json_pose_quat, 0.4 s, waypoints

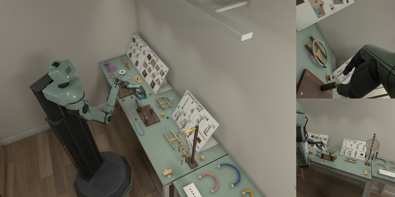R 225 549 145, 62 -25 -75, 69 63 36, 15, tips 20 32 149, 21 80 151, 8 53 89, -14 48 79. Base. Camera 1050 -619 1519, -39 60 -70, 87 49 -7
{"arm": {"position": [0.225, 0.549, 0.145], "rotation": [0.354, 0.428, 0.831, 0.033], "gripper": 0.015, "thumb": [0.020, 0.032, 0.149], "index": [0.021, 0.080, 0.151], "middle": [0.008, 0.053, 0.089], "ring": [-0.014, 0.048, 0.079]}, "base": [0.000, 0.000, 0.000]}

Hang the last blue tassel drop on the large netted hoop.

{"arm": {"position": [0.101, 0.605, 0.084], "rotation": [0.284, 0.340, 0.891, -0.097], "index": [0.021, 0.081, 0.151], "middle": [0.008, 0.053, 0.090], "ring": [-0.014, 0.048, 0.080]}}
